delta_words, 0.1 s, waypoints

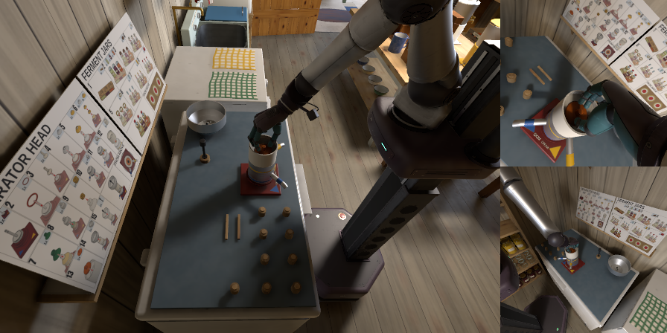R 70 598 594, -6 100 -6, -95 -7 -31, 28, tips 15 25 124, 24 69 125, 6 67 125, -10 40 59, -21 39 54. Base. Camera 801, 3 77 64, 100 -4 0

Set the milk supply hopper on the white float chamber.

R left 2 up 12 away 1 tipaway 0 close 2t500501500i500499500m500500500r500500501l500500502 B500499500
